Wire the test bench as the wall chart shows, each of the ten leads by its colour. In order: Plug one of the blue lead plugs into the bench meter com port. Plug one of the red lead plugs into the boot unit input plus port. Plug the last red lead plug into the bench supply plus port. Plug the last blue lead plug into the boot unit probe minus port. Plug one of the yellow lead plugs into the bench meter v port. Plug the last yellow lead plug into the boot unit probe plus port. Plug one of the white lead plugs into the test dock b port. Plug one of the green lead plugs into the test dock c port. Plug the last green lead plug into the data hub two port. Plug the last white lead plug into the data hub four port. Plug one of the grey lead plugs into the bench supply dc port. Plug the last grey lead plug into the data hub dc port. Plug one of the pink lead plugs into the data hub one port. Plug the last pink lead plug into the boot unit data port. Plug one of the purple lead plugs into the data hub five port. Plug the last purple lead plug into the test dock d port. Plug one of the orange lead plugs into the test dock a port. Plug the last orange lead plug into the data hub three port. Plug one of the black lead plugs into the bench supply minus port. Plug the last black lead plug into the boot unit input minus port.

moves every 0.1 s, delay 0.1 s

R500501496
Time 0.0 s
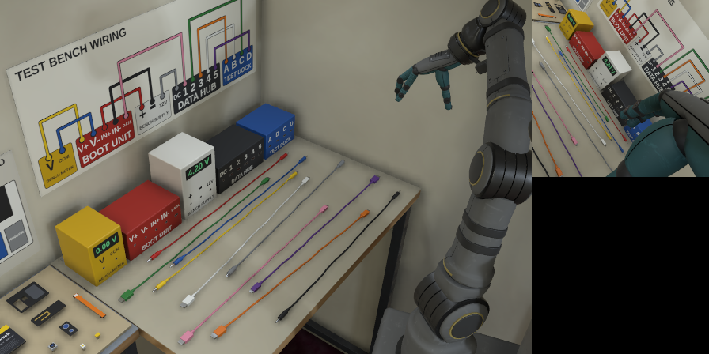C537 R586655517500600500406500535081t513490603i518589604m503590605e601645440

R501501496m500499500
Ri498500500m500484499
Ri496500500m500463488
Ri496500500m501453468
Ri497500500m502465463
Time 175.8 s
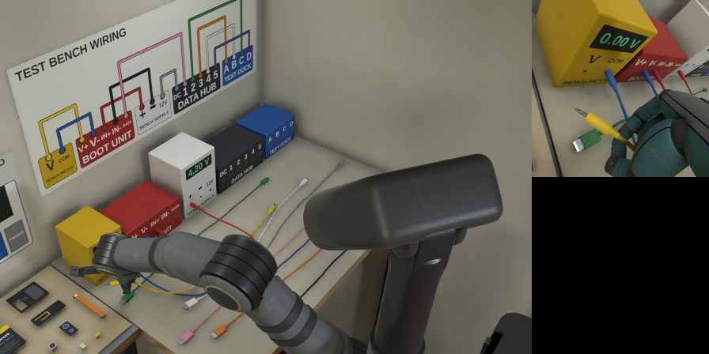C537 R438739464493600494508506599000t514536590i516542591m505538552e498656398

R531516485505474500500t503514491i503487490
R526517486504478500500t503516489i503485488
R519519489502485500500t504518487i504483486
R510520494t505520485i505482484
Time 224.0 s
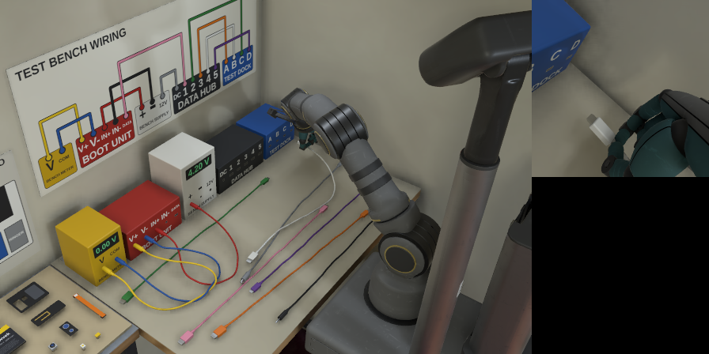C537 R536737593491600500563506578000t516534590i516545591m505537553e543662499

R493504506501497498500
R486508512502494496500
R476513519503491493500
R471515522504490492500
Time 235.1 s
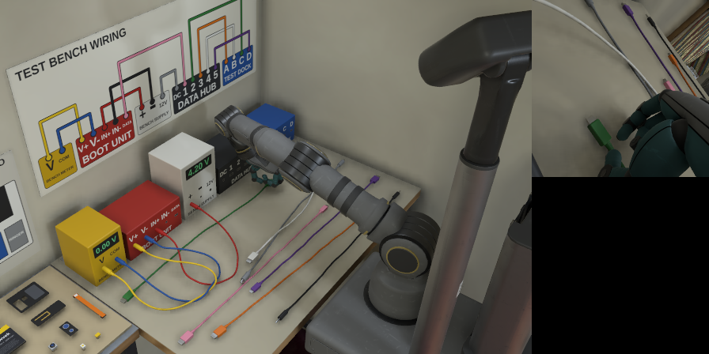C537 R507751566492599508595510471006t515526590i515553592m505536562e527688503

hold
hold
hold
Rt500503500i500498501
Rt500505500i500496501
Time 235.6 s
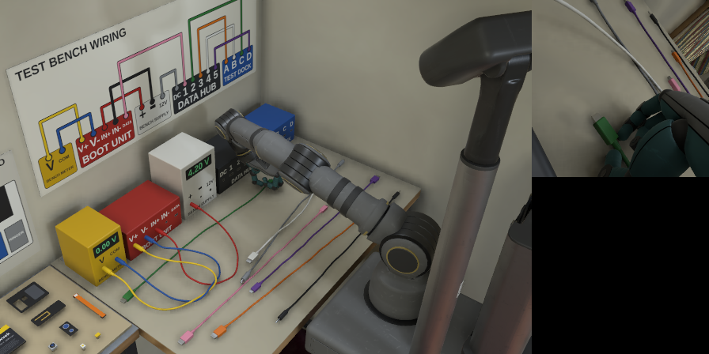C537 R507752567492599508595510470006t515526590i515552591m505536562e527688503

Rt500505500
Ri500496500
Rt500503500i500496500
Rt500498500i500501500
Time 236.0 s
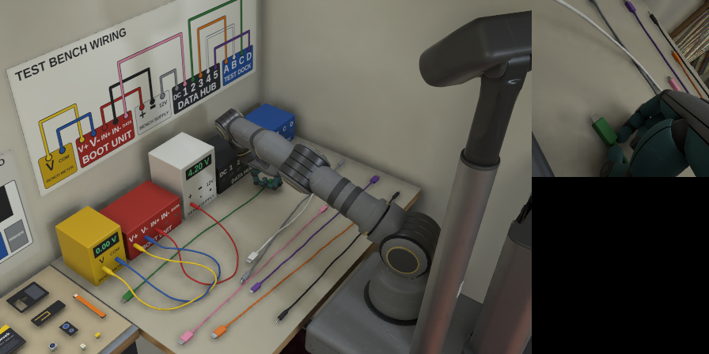C537 R507752567492599508595510470000t515531590i515548591m505536562e527688503

Rt501507495i501493496m500500499
Rt502516489i503485490m500500497
Rt504522485i505480486
R500501500m500500497
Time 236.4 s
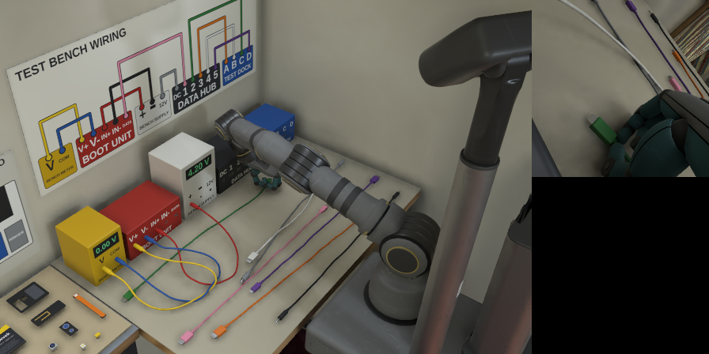C537 R507752567492599508595510470000t515533589i516545590m506536560e527689503

Rm500500497
Rt503521485
R500501501i505481485m500500497
R500495501
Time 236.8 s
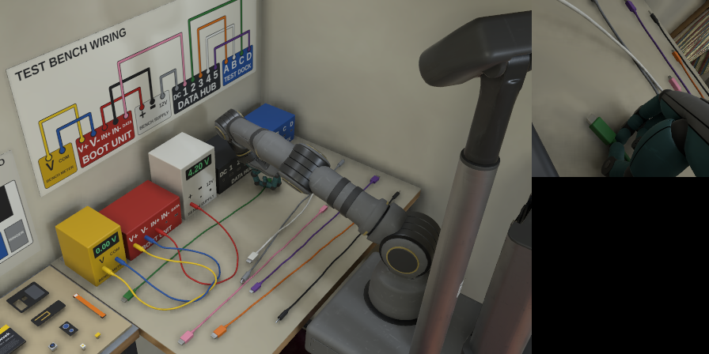C537 R507752567492599508595510470000t515533589i516545590m506536557e527688503

R501488500
R507477500500498500500t504522484i505480484m500500498
R516466501500496500500
R530456503500492500500
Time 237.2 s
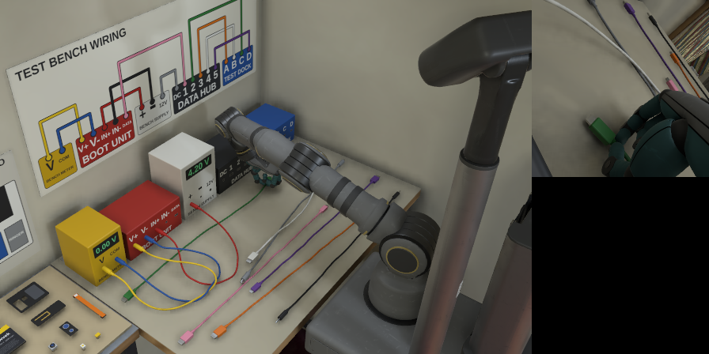C537 R508749567491599508595511471000t515533590i516545591m506537554e528685502

R543450508500488500500t504522483i505479483m500501499
R549446518500484499500
R548448526500482499500
R534462524500485499500
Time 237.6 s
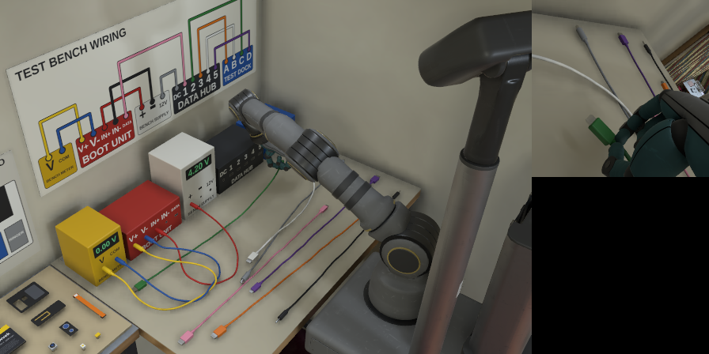C537 R520734570490599507598511483000t515533590i516545591m506537553e532673498

R520477516
hold
hold
hold
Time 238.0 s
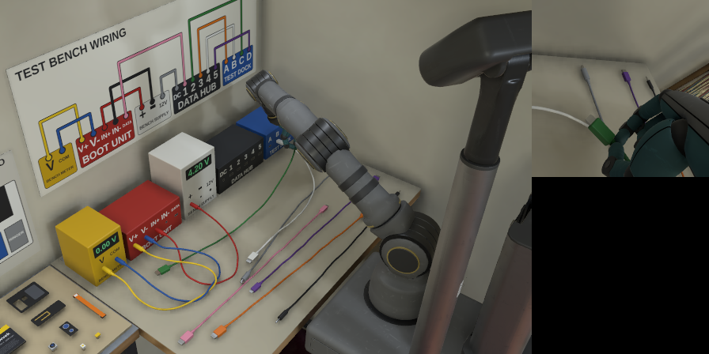C537 R526726575490599506599510494000t515533590i516545591m506537553e535670499

hold
hold
B500499500
B500491500
B500477500
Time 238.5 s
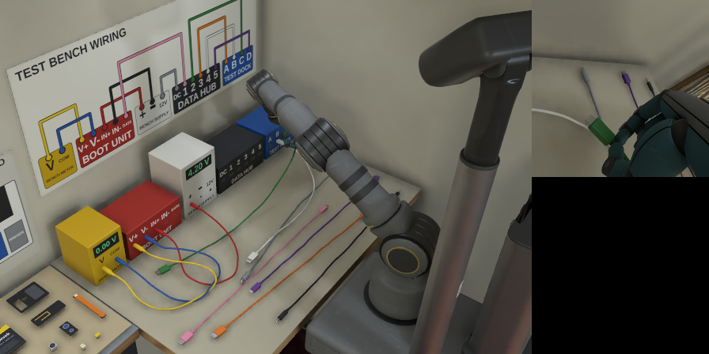C537 R527726575490599506599510494000t515533590i516545591m506537553e535670500

B499463500
B499457499
B499462499
B500476500
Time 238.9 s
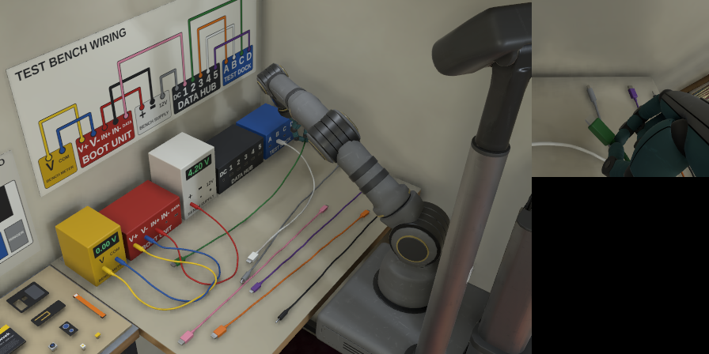C537 R535726585490599506599510494000t515533590i516545591m506537553e543670509

hold
hold
hold
hold
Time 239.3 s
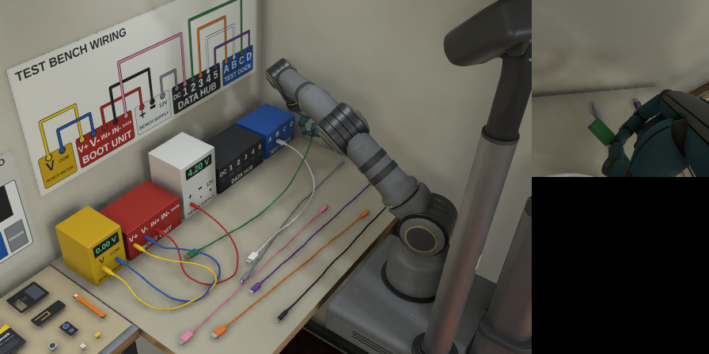C537 R538726589490599506599510494000t515533590i516545591m506537553e546670513

R502498501
R505487502500498500500
R511472504500495500500
R519452507500492499500
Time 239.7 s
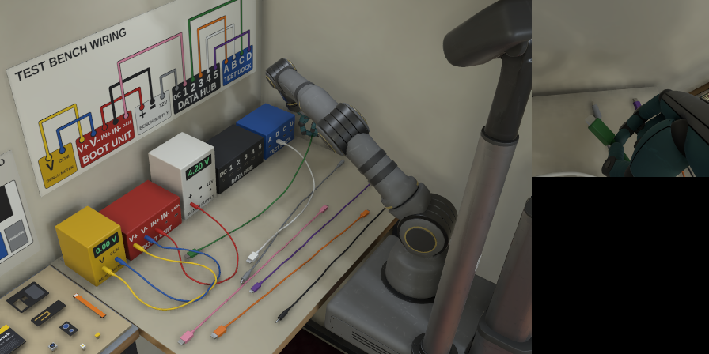C537 R538725589490599506599510494000t515533590i516545591m506537553e546670513

R526437509500488499500
R530428510500485499500
R532428511500480499500
R528442511501475499500
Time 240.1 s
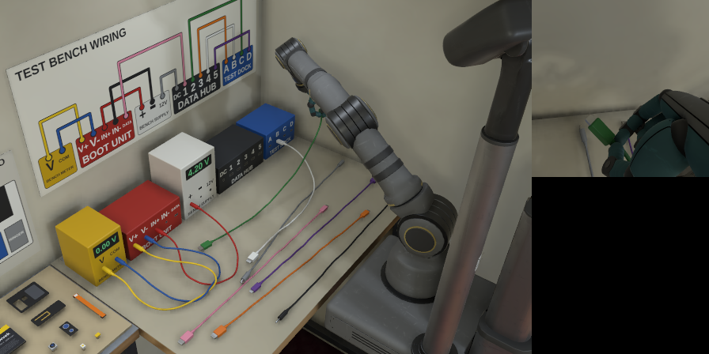C537 R544709592490599505599509505000t515533590i516545591m506537553e551664512

R521464511501470499500
R508502510501469499500
R496537509501469499500
R486563508501471499500
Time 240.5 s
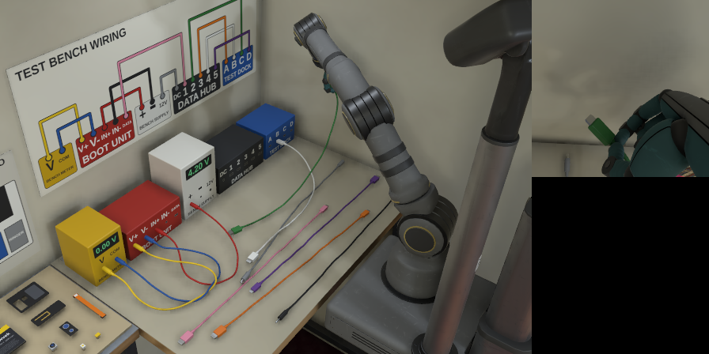C537 R552697595490599503593509536000t515533590i516545591m506537553e558656508

R481576508501472499500
R478581508501472499500
R478580508501473499500
R480572507501476500500
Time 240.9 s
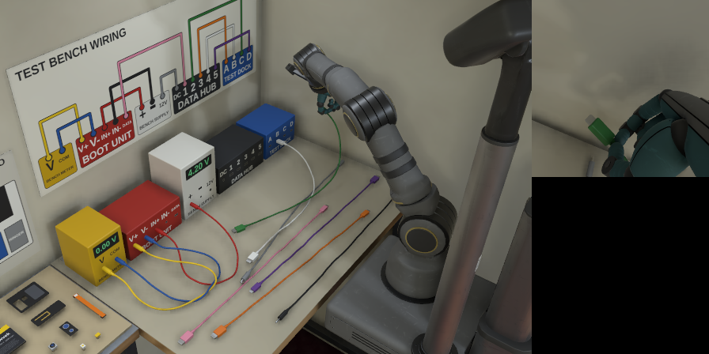C537 R547716598491600501580507559000t515533590i516545591m506537553e557656506

R483560506501480500500
R489540505501487501500
R494522503
hold
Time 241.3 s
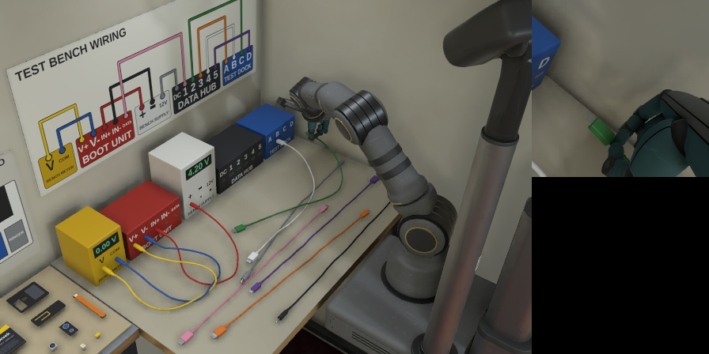C537 R541736600491600499564506577000t515533590i516545591m506537553e553660508

hold
hold
hold
R493504505500498499500
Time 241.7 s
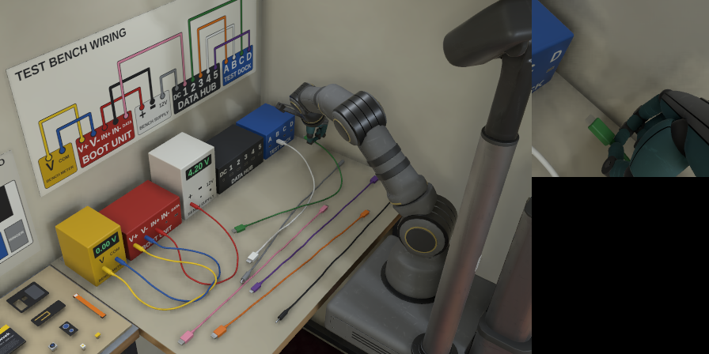C537 R541738600491600499563506578000t515533590i516545591m506537553e553660509

R486508511500496498500
R476513518500493497500
R472515522500492497500
R473513520
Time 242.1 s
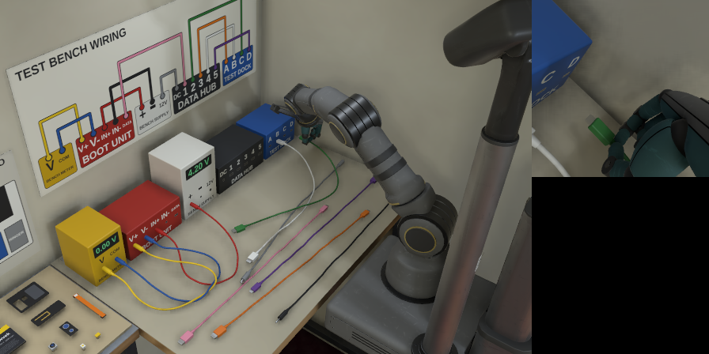C537 R536741604493600499559505581000t515533590i516545591m506537553e550665512

R479509516500496499500
R485504511
R490502508
R493500505
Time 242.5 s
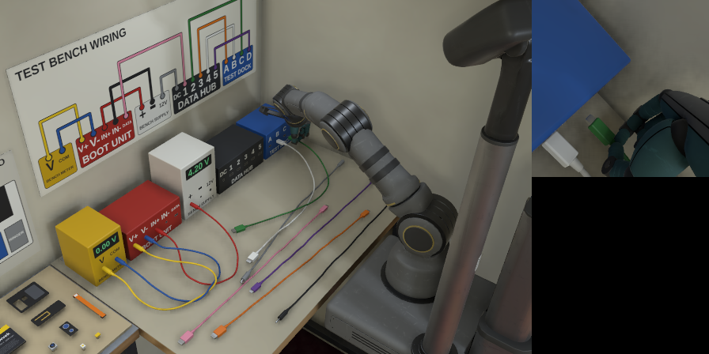C537 R530743608495600498556504583000t515533590i516545591m506537553e548670516

R495500504
R496499504
R496500504
R496499504
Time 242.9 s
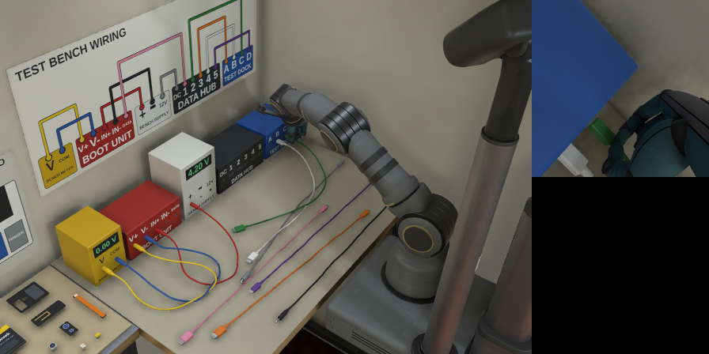C537 R529743609495600498556504583000t515533590i516545591m506537553e548672517

R495500504
hold
hold
hold
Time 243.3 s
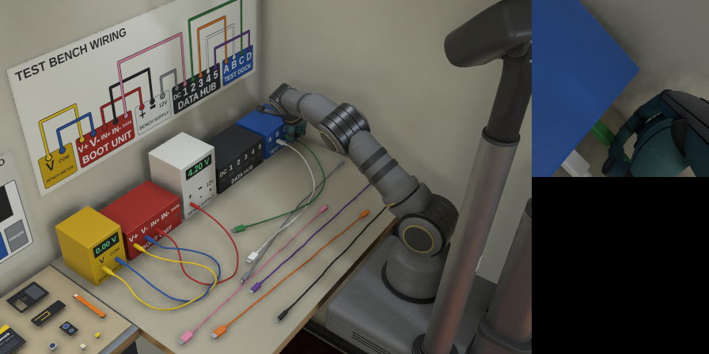C537 R528743610495600499556504583000t515533590i516545592m506537553e548673518

hold
R496499502
R495499503
hold
hold
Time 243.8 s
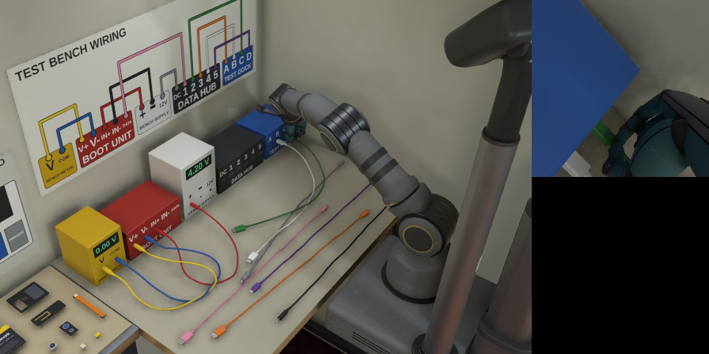C537 R528743610494600499556504583000t514533590i516545592m506537553e547673518

R495500502
hold
hold
R493500502500504500500
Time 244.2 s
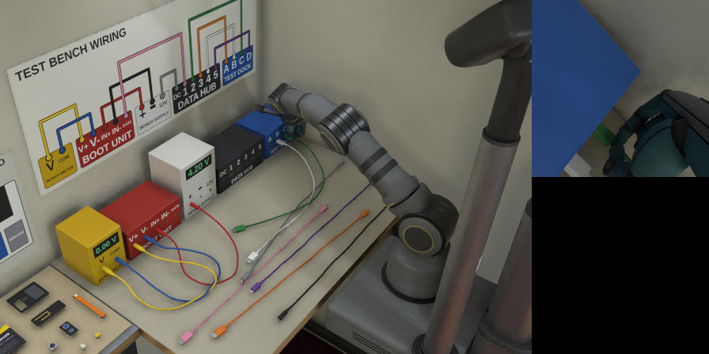C537 R528743610494600499556504583000t514533590i516545592m506537553e547673518

R491500501500507500500
R490500502500507500500
R490500503
hold
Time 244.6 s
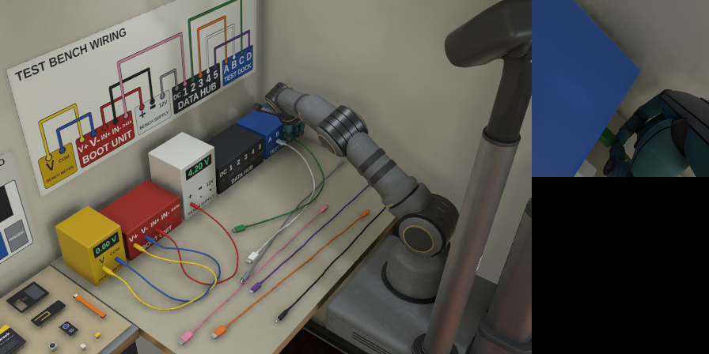C537 R527743610495600499561504579000t514533590i516545592m506537553e546676519

hold
R496500501500498500500
R499500500500495500500
R501500499500494500500t506523482i506478481
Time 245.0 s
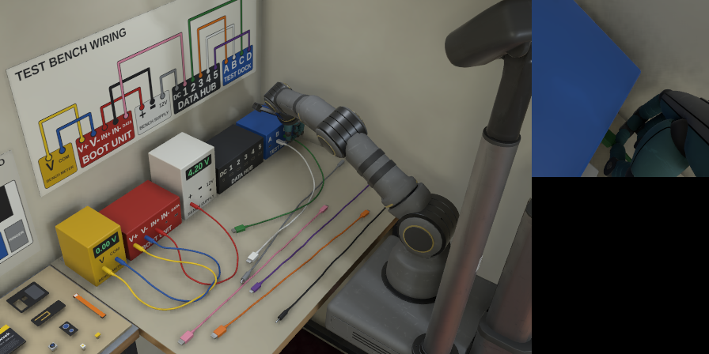C537 R527743610494600499561504579000t514534590i516545592m506537553e546675519

R503500499500493500500
R503500499
hold
hold
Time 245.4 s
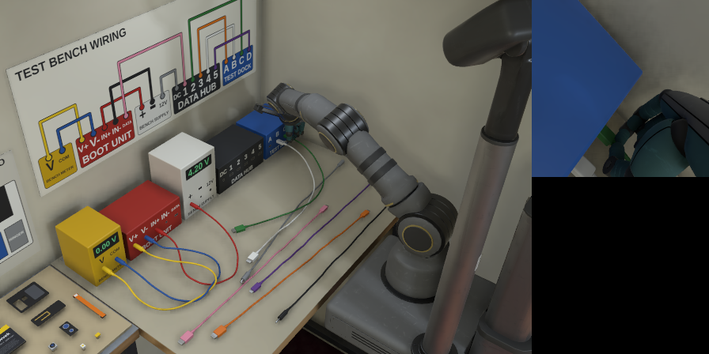C537 R527743610494600499556504583000t515534590i516545592m506537553e547673518

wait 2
Rt504521485i505480484
Rt502511492i503489492m500499504
Rt500499498i500501498m500498506
Rt500494500i499506500m500499506
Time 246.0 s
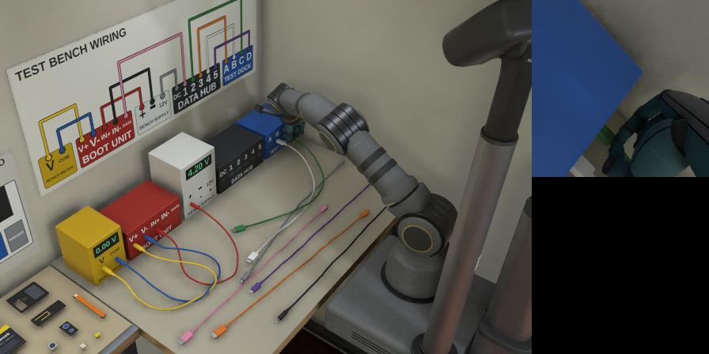C537 R527743610494600499556504583000t515533590i516545591m506536556e547673518

Rt500494500i499507500
Rm500500502
Rt500498501i500502501m500500502
hold
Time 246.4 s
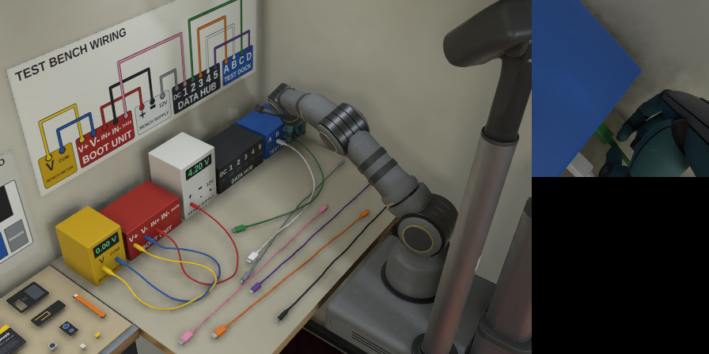C537 R528743610495600499556504583004t515527591i515552592m506536561e547673518

R501499500i500499500m500501502
R501497500
R503490497
R505480494500499500500
R506472481500495500500
R506470461500489500500
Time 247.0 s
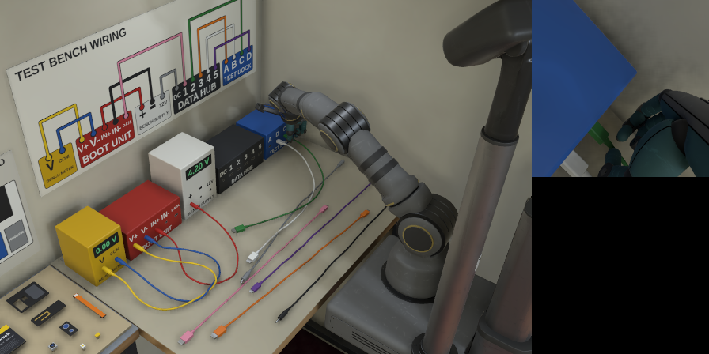C537 R528740609495600499556504583004t515527591i515551592m506537562e549669516

R503473440500481500500
R500478424500476500500
R495484415499471500500
R490489411499469500500
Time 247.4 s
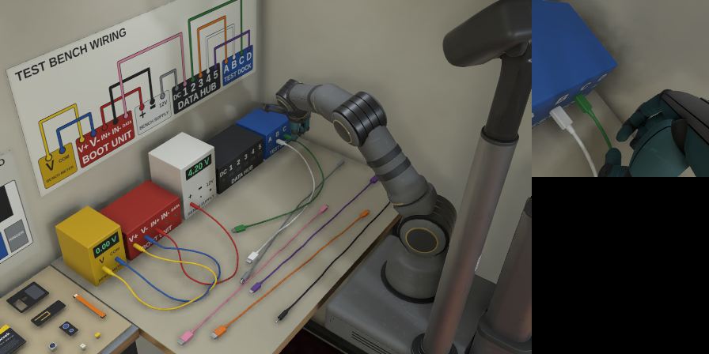C537 R529731592495600499539503592004t515527591i515551592m506537562e558653499

R484494411498467500500
R478498412498466500500
R470504414498464500500
R464509417498464500500
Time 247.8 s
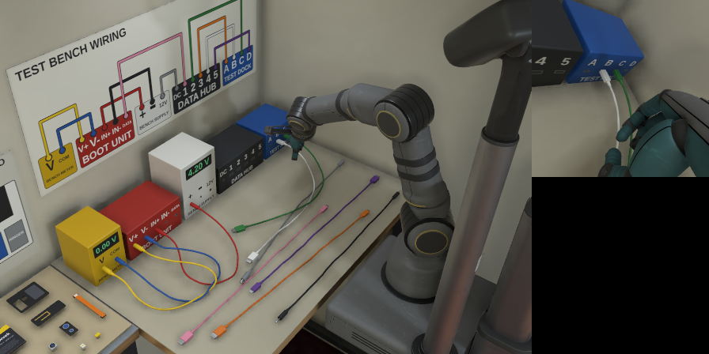C537 R525729565495600496506504600004t515527591i515551592m506537562e577644489

R456514421499463500500
R450519426499463500500
R449522435499466500500
R452523446499470500500
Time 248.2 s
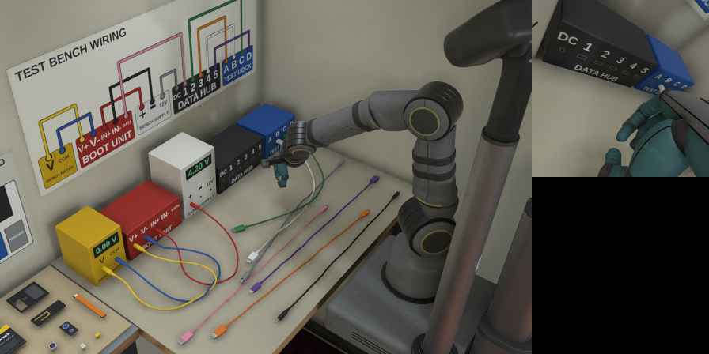C537 R512733541497600494468505595004t515527591i515551592m506537562e581643487

R462519461499478501500
R476512477
hold
hold
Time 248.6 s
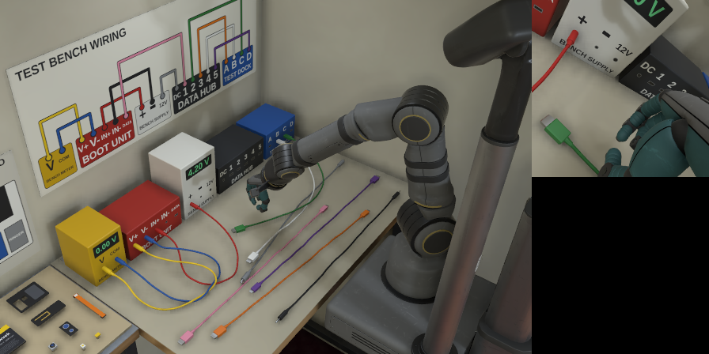C537 R502739529499600493449505586004t515527591i515551592m506537562e576644485

R499501500499499500500
hold
R500500501
R500499501500500500500
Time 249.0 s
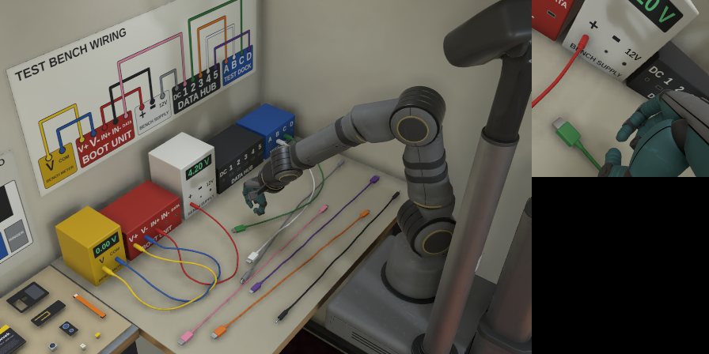C537 R501739528499600493447505585004t515527591i515551592m506537562e575644485

R498503500t500499500i500502500
R495509499500499500500
R491518497500498500500i500501500
R488526495500497500500
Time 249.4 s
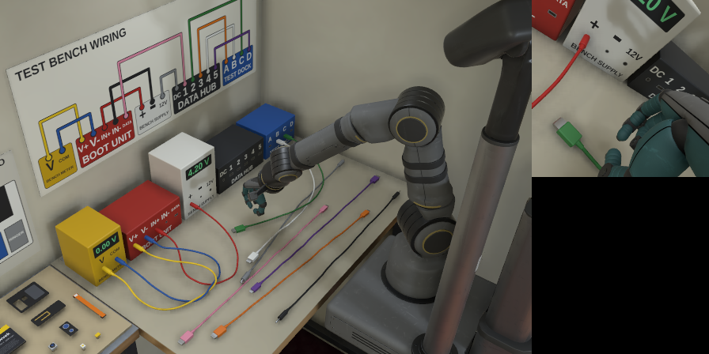C537 R500740528499600493446505584006t515527591i515553592m506537562e573645485

R488529495500497500500
R491527496500497500500
R495522498
R498517500
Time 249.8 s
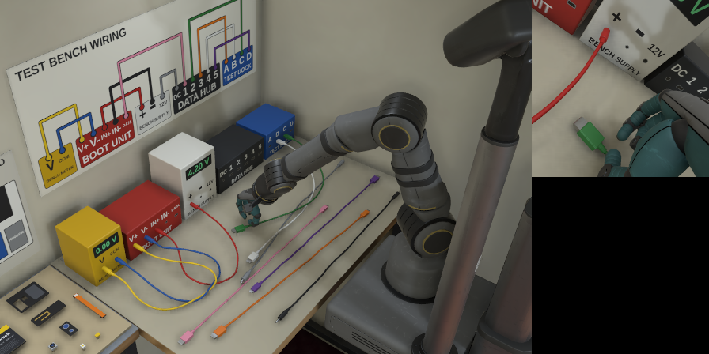C537 R496749526499600493444506583006t515527591i515553592m506537562e564648483

R500512500
hold
hold
hold
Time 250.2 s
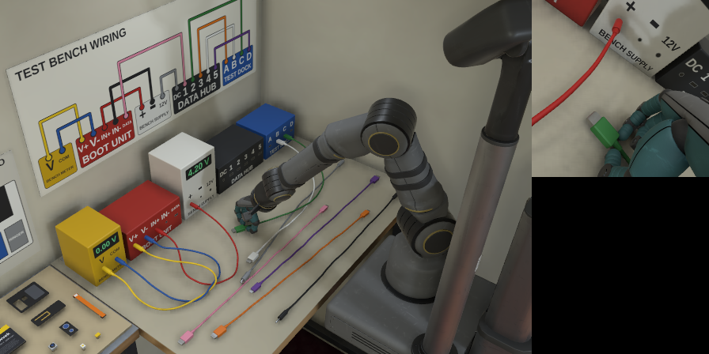C537 R496752526499600493443505582006t515527591i515553591m506537562e562649482

hold
Rt500505500i500496501
hold
Ri500496501
